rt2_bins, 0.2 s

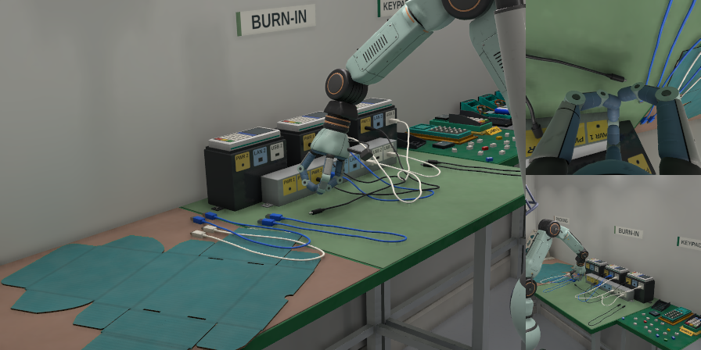R 459 162 844, 9 33 -94, 25 90 35, 7, tips 0 3 128, 14 7 133, -14 8 132. Base. Camera -580 1333 1338, 69 -67 -27, -70 -71 -6

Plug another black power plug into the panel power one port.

0 128 128 128 128 128 128 229 128 134 122 128 128 128 128 128 128 128 128 128
